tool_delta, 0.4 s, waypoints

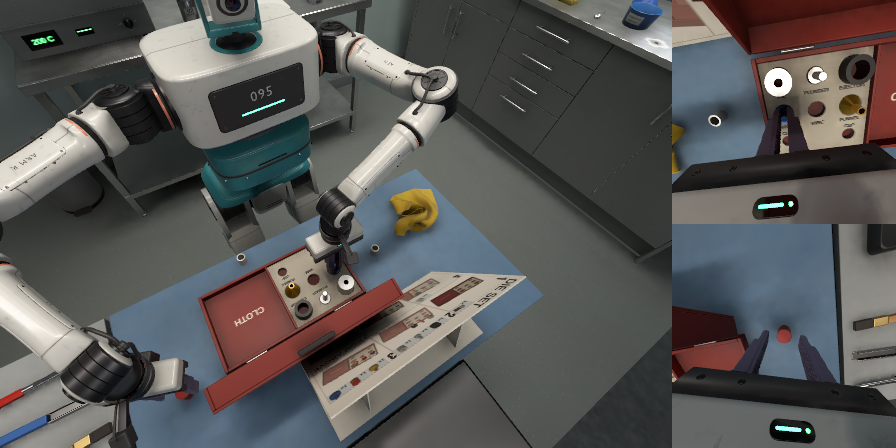R -312 721 63, 0 100 0, -98 0 -19, 56. L 9 744 358, 0 100 0, -86 0 -52, 12. Base. Camera 783, 2 83 55, 100 -2 0

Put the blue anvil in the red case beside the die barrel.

R499499532500500500460 L500500499500501500515 B500500500
